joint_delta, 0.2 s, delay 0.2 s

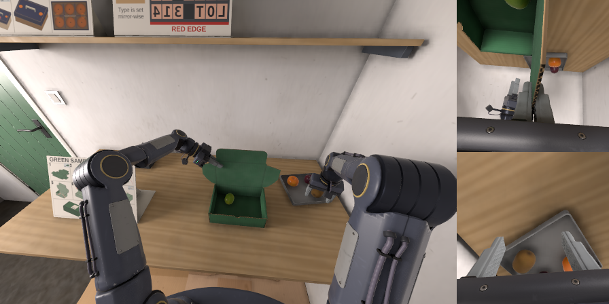R joints -20 34 -45 89 5 52 -1, 510 -343 986, 12 -5 -99, 34 94 -1, 75. L joints 13 44 17 67 24 72 -98, 581 103 1071, 0 -82 -57, 100 0 0, 3. Torso joints 524. Base. Camera 53 15 1557, 79 8 -61, 10 -100 0

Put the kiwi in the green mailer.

R592573500360548542550500 L501500500500500500499502 B500500501
